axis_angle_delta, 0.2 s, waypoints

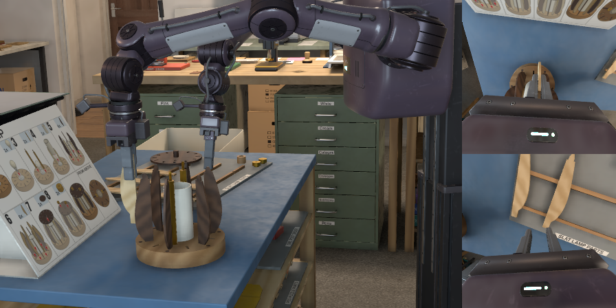R 460 -184 87, 13 18 -98, -19 -96 -20, 30. L 660 142 164, -1 -4 -100, -38 -92 4, 4. Base. Camera 668 1698 574, -14 -96 -24, -99 15 -4

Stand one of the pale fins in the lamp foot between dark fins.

right position: -0.3 -0.3 -1.3; rotation: -0.34 0.40 -0.85 15.8
left position: -1.7 1.9 -0.8; rotation: 0.94 -0.29 -0.15 2.3; gripper: 0.0
base: 0.0 0.0 0.0
